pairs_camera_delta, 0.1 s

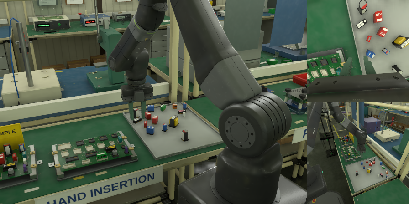R -60 52 1094, 1 91 41, 96 -12 26, 33. Camera 588, -1 -91 -42

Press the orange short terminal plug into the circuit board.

position x=+31 y=-18 z=+42 rotation rx=+0.5 ry=+2.7 rz=+1.1
